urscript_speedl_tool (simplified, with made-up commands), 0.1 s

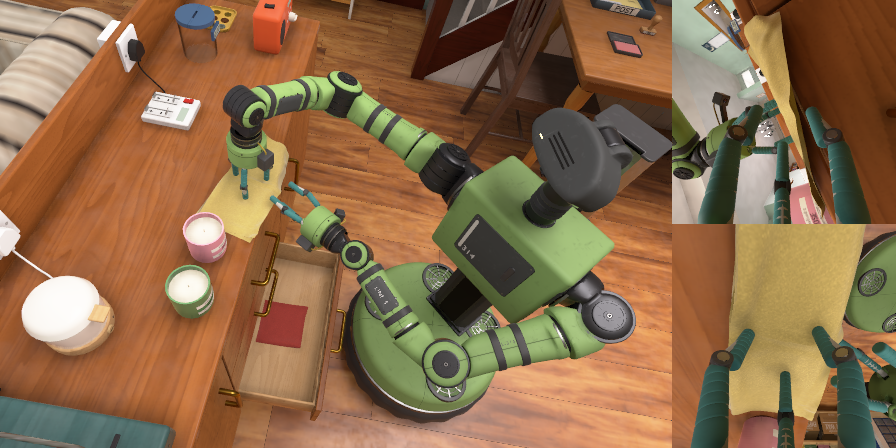R -102 786 613, 0 100 0, 91 0 42, 71. L -17 797 582, -75 5 66, 4 100 -4, 56. Camera 1383, 11 83 54, 99 -13 0

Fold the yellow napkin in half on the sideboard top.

right: speedl(in_tool([0.001, 0.000, 0.000, 0.00, 0.00, 0.00]), a=5)
right: rq_move(77)
left: speedl(in_tool([0.002, -0.003, 0.049, 0.00, -0.03, 0.00]), a=5)
left: rq_move(116)
